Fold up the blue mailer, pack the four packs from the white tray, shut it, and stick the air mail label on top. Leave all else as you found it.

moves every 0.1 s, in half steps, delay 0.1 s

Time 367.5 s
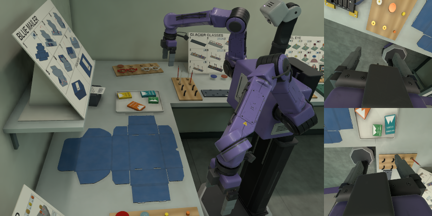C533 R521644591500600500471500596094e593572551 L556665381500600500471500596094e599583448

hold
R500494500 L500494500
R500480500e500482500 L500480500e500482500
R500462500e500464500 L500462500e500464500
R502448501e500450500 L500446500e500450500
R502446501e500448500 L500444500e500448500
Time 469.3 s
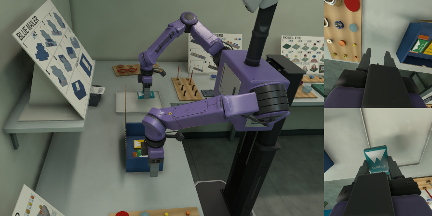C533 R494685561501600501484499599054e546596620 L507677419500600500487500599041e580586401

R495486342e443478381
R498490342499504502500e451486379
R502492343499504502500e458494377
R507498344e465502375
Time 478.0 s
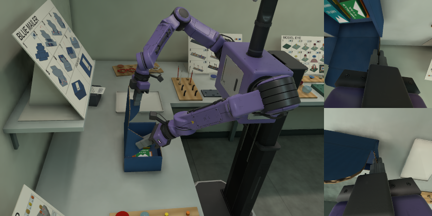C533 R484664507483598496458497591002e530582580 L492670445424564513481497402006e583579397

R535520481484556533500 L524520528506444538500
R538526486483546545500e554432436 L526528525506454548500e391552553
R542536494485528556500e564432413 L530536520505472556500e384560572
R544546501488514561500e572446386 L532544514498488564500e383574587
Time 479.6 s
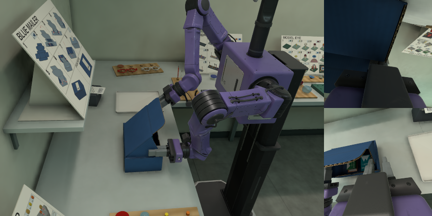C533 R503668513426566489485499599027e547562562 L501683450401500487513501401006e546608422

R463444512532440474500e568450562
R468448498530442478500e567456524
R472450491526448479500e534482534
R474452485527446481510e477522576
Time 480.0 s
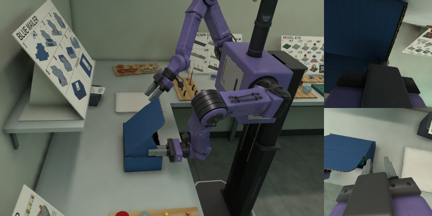C533 R497659517442579480452486586036e556554576 L501683451401500487513501401006e546608422

R474454475531438476500e436558597 L500502500500500500500
R478460463535432471510e417574572
R488468437537428468500e416572511 L499502502
R498476408539426469509e421564449
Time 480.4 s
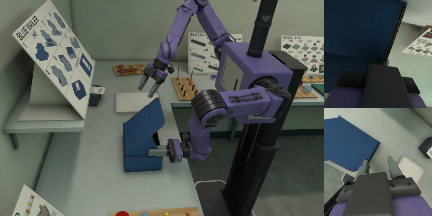C533 R493651512462590478422481560056e549561589 L501683451401500487513501401006e546608422

R509486376538428471500e428560394
R516494358535430471509e441564357
R519498351534432473500e458572332
R519502363529438475510
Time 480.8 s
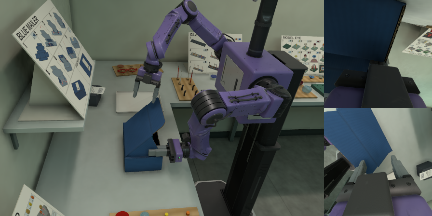C533 R494648491487598489402489517074e536572575 L501683451401500487513501401006e546608422

R516508397522454481500
R509514436513470490500
R502510471505486496500
hold
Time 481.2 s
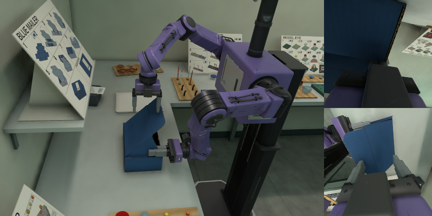C533 R497649473500600500401500489084e534584549 L501683451401500487513501401006e546608422

hold
hold
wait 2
R497500500
hold
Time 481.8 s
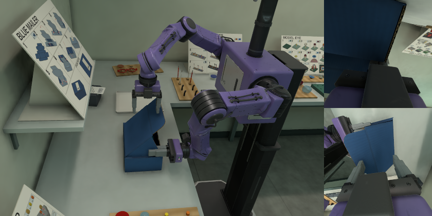C533 R496650473500600500401500488084e534585548 L501683451401500487513501401006e546608422

hold
hold
R510516503500496500500
R524532505500494500500
R532548507
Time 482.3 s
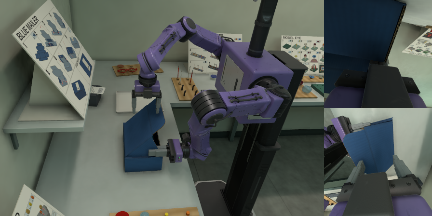C533 R497650473500600500401499488084e534585548 L501683451401500487513501401006e546608422

R534556506
R525562504501498498500
R513568503501498496500e487530497
R499568502502500494500e483544492
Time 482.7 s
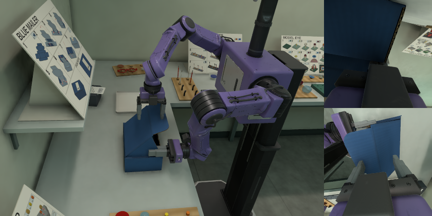C533 R502659474500600500401500486084e533585550 L501683451401499487513501401006e546608423

R487566500502500491500e485550486
R478558499503500492500e489550481
R474552498501500496495
R477538497501500506500
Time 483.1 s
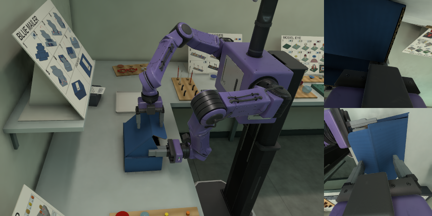C533 R501669474505600501401505485084e530593548 L501683451401499487513501401006e546608422

R481526498498500516486
R484514498498500519500
R488510499498500516500
R490506500
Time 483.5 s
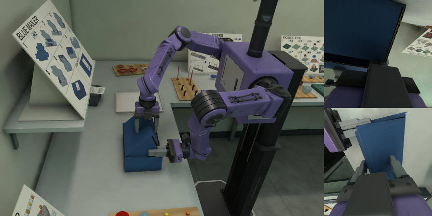C533 R498674473500600500401500485069e530595547 L501683451401500487513501401006e546608422

hold
hold
R494500501500500503493 L502500501500500500518
hold
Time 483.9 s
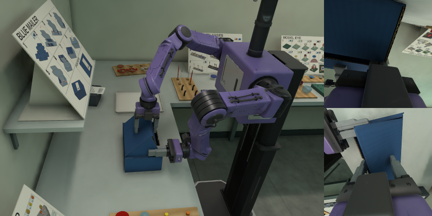C533 R497675473497600500401497485069e530594547 L501683451401500487513501401006e546608422

hold
hold
L504500501
L529500505
L558500507
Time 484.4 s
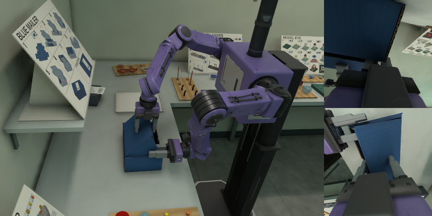C533 R497675473496600500401496485062e530594547 L502683451401500487513501401024e546608422

L570500508
L558500504500500497500e497512508
L524500485501498486500
L490502467501496473476
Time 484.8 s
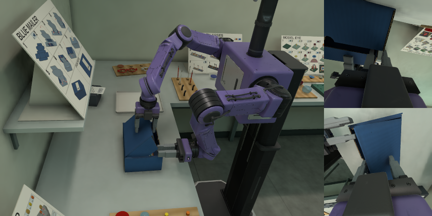C533 R497675473496600500401496485062e530594547 L512683452401501488512501401024e544609425

L474506468501496476500
L473514482502498484500
L481518495
L487518500
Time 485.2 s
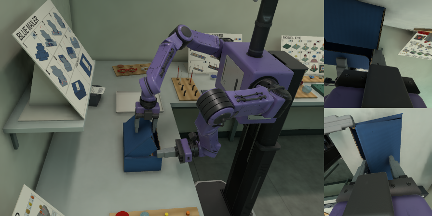C533 R496674473495600500401495485062e530594547 L510684448402513486514500401000e549604417

hold
hold
hold
hold
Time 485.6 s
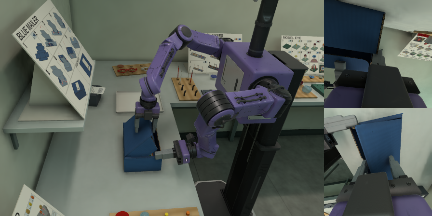C533 R496674473495600500401495486062e530594547 L508686447402514486515500401000e549605417

R498504499500502500503
R501512498498502509500
R506520499495502519500
R510526500495500526497
R510528500496500528500
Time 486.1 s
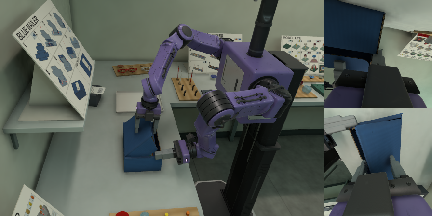C533 R497676473490600499401490487066e531592547 L508686448402513485515500401000e549605417

R510528500496500528500
R509528502496500528500
R507530500498500529500e524476478 L501496498
R509530502497500523500e513490483 L507486490
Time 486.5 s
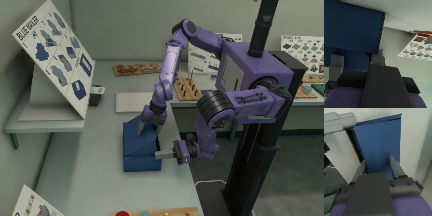C533 R499680473473596496405472488064e534586545 L508686448402513485515500401000e549605417

R518524503501500496500e485520509 L528476461
R528516504505500464520e464548528 L543464434
R532512504507500448500e458562531 L538438441
R525512504506498449512 L518418466503496500500
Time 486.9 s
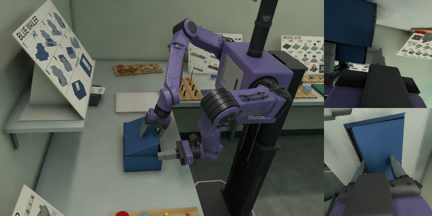C533 R502684474470595496405470488082e534587545 L512682442402514486514500401000e553600413

R520520503506498459500 L492436491516484489500
R513522503503498470500 L474470501530468478500
R509524502503500480500 L465498503540458470500
R504522501 L462508504544454466500
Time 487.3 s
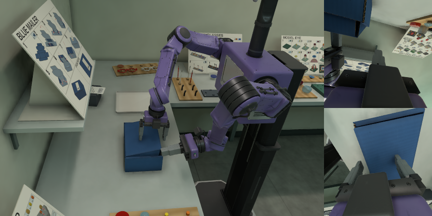C533 R505686474495600500401495486094e529597548 L513672438405521479523506403000e563588407

R503520500500500493500 L462510504546454467500
R500512500501500496500 L464508505547456465500
R498484506504496495500 L465510506547456465500
R492458517508490496500 L465510509545456464500
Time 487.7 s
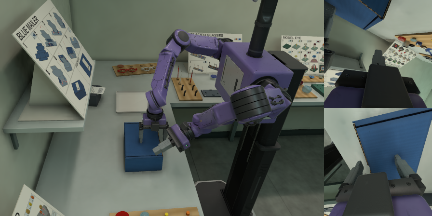C533 R505689474500600500401500486094e529600547 L506673439419547463551524418000e569590400

R474448551521470499500 L467510510545454464500
R457454586534450501494e498482516 L467508513547454465500
R442466615546432503500e494490521 L469508514547454465500
R433472627553424503487e494492521 L468508516547454465500
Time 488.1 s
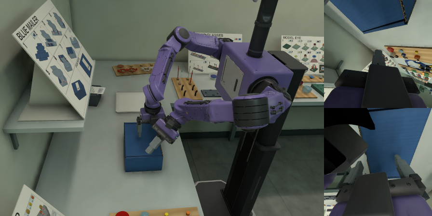C533 R502682481500599511404503471094e529596549 L500675440443572461577530443000e568594399

R429478632558420504500e496488522 L468508516547456465500
R429480632559420502494e494490528 L468506518547456465500
R429484629559420502500e492490537 L468504518547456465500
R427490628559420502494e490492545 L469502521546454467500
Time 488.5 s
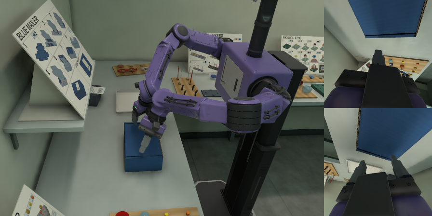C533 R490678504486591538427517434075e528594554 L494676443470591472594523475000e565598400

R427498628558418504500e489494554 L467502520546454467500
R427502625558418504493e488498564 L467500520543458467500
R426504622558418504500e490500575 L476500515530470478500
R429504619558418504494e491504584 L488498509516486489500
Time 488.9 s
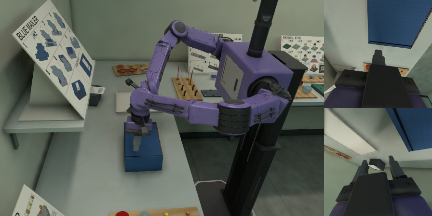C533 R477677526461574554464542417062e526593563 L488677446495600493600505507000e559603404

R430506618558418504500e496502590
R432506614556418505493e502502600
R431506613556418505500e510496601
R430506610555418504494e518496602
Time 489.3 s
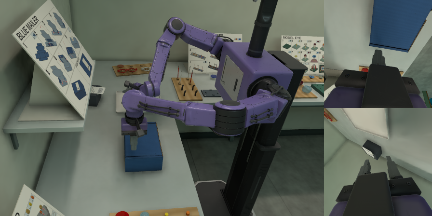C533 R465678546433555550503569428049e525594579 L487676447500600500599500513000e558605405

R432508609556420503500e524492597 L500502500
R434510606556420503494
R439512602555422504500
R447516593550426503493
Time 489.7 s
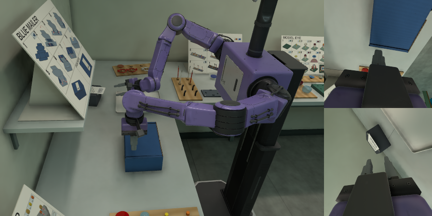C533 R452679566412540528528589463037e528592595 L487676447500600500599500513000e558605405

R459526567536446500500e498476466
R470532542522468497500e476470361
R477516517511486499500e472478330
R482500504e486490383
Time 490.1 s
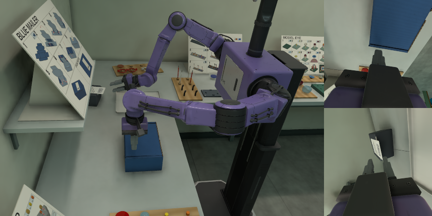C533 R444684579406535504535594496030e529589592 L487676448500600500599500513000e558605405

Re496498449
hold
hold
hold
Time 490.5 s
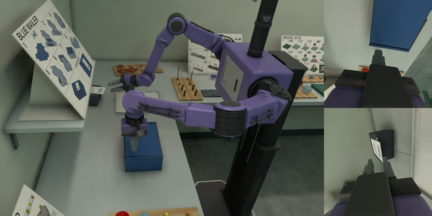C533 R442684579406535503535594499030e527587578 L487677447500600500599500513000e558605405

hold
R501500496
R502500497 L501500496
R502500497
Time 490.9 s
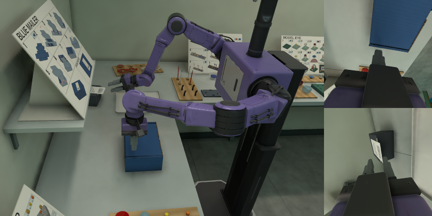C533 R442684579406535503535594499030e527588577 L487677447500600500599500513000e558605405

hold
hold
hold
hold
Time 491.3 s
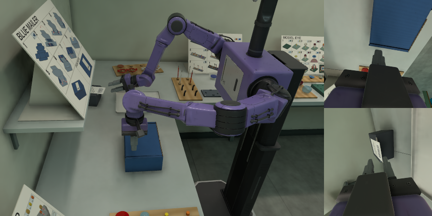C533 R442684579406535503535594499030e527587577 L487677447500600500599500513000e558605405

R478516503
R454532505e482546484
R437536507e480556460
R438526505e485552441
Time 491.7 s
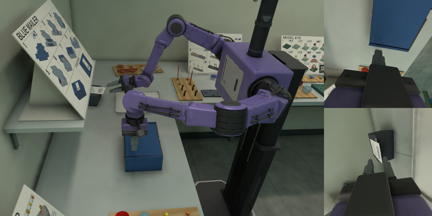C533 R439686579406535503535594499030e526591576 L487676447500600500599500513000e558605405

R459506501e494530442
R481490498e502508458
R496486499499502502500
hold
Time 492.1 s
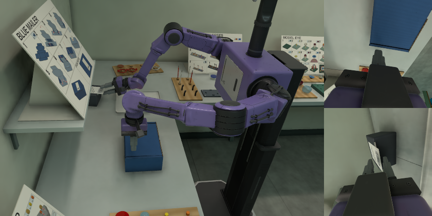C533 R430689580406535503535594499030e524597567 L487677446500600500599500513000e558605405

hold
R500500500500500500470
hold
hold
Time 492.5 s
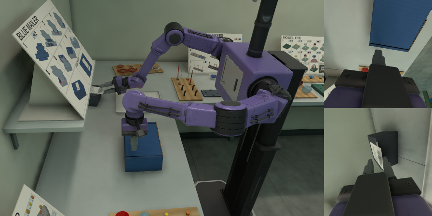C533 R430688580406534504534594498030e524597566 L487677447500600500599500513000e558605405

hold
L500500500
hold
hold
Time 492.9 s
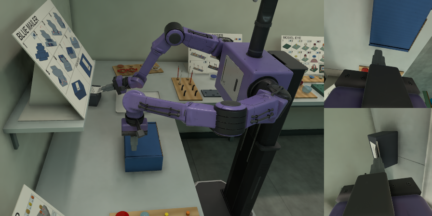C533 R431688580406534503534594499000e524597566 L487677447500600500599500513000e558605405

hold
hold
hold
R499500502e500502490
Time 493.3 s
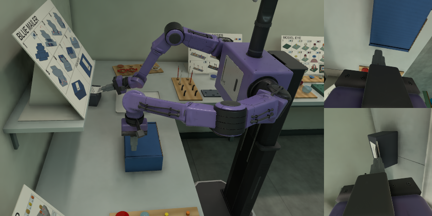C533 R431688580406534503534594499000e524597566 L487677447500600500599500513000e558605405

R500500503e501504483
hold
hold
hold
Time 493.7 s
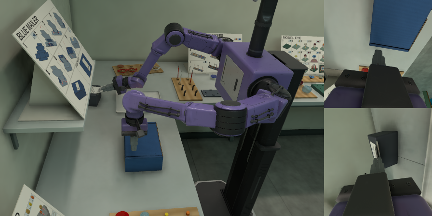C533 R431688580406534503534594499000e524597564 L487677446500600500599500513000e558605405

hold
R503484502e508494466
R509468505501500498500e522502406
R529450502e538496375
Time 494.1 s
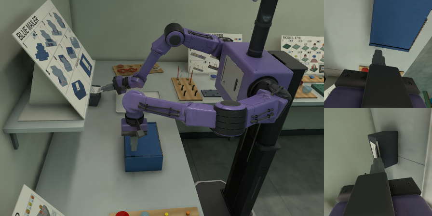C533 R431687580406534503534594499000e525597563 L487677447500600500599500513000e558605405

R561436496500500500500e542458416
R589434493e541416476
R607440489e539392525
R609452470e540394543
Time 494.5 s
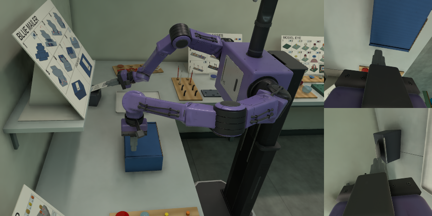C533 R439677580406535504535594499000e531591548 L487677446500600500599500513000e558605405

R600462446500496500500e540408546
R588474419e537430534
R575484396500494500500e532452514
R565492379500492500500e525466507
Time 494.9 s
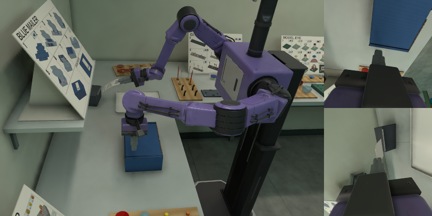C533 R457670572406535503535594499000e538574555 L487677447500600500599500513000e558605405

R560496372500492500500e518478503
R560496369500492500500e514486498
R560496369499492502500e510492493
R560496369500492500500e507500488
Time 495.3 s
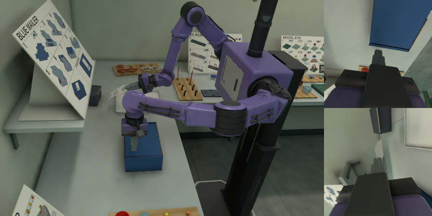C533 R468669551406535500535594500000e542569555 L487677447500600500599500513000e558605405

R558496368500492500500e500506487
R557496370500492500500e497512485
R559498371500492500500e491520483
R559498371500492500500e486526482
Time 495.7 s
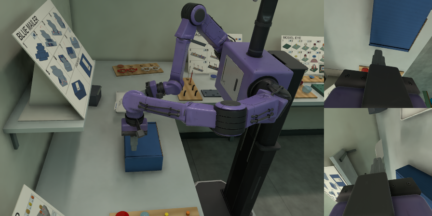C533 R479668528406535496535594502000e543569553 L487677446500600500599500513000e558605405

R559496371500492500500e477536485
R559498371e472546484
R557498373499494502500e471554478
R555498379499492502500e471562475
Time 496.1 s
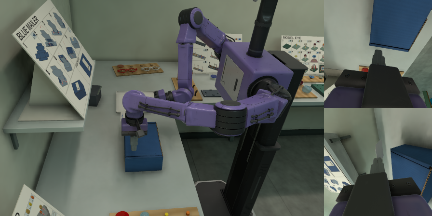C533 R489668505407535492535594504000e539575550 L487677447500600500599500513000e558605405

R550500392e470564480
R538506418500494500500e472564484
R522516451e483548487
R510518477e491530488
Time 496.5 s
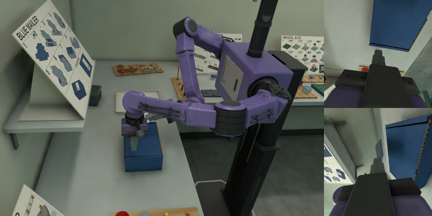C533 R498668486407535489535594505000e534586545 L487677446500600500599500513000e558605405

hold
hold
hold
R500518503e489522504
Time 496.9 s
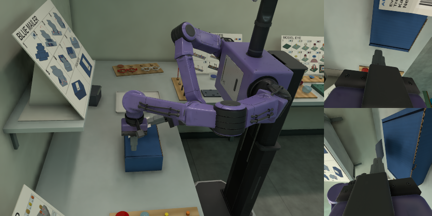C533 R499671483407535488534594505000e533590544 L487677447500600500599500513000e558605405

R502534504e480544507 L500500507
R505548504e479552504 L496504545
R510550503e482558501 L492506590
R515550504e483560502 L489508623
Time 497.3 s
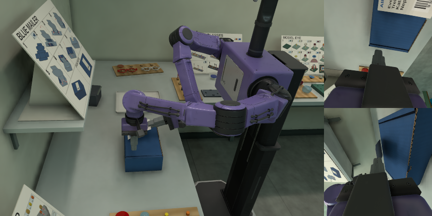C533 R500675483407535488534594505000e531595545 L487677448500600500599500513000e557605406

R519546505e487554500 L489508633
R516538505e492548497 L488508634
R514530501499500502510e495538496 L491514627
R508520499500500500509e495522504 L493536588
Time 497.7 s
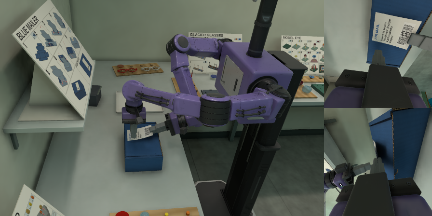C533 R502684484407535488534594505000e529605544 L484678470500600500599500513000e548606418

R510508500 L497558543
R535488504 L500560510
R559470512e503482500 L501542498
R554454541e496464522 L501524498
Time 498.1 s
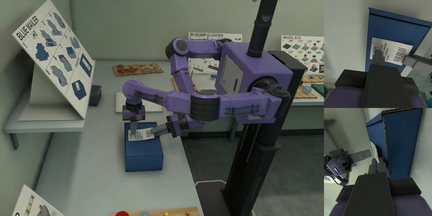C533 R505686484407535488535594505008e528608544 L484686482500600500599500513000e544611427

R528444575499500502510e488448551 L502514501
R506440598e484436576 L503500502
R497440606500502500519e490432585 L510490503
R494440606500502500500e497430593 L538488506
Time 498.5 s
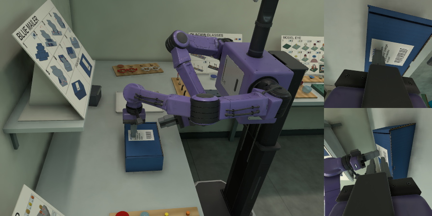C533 R512677494407535487534594505018e527600551 L484689481500600500599500513000e544612427

R496440600500502500511e504434594 L564490506
R499456570 L559502505
L533510503
L509518502
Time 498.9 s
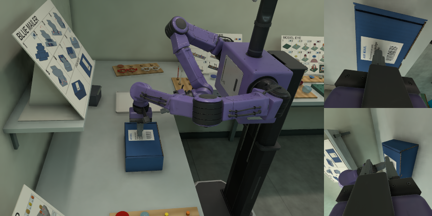C533 R511667511407535487535594504040e527589567 L492688483499600500599501513000e546611422

L498516499
L501500498
L510488500
L538486504
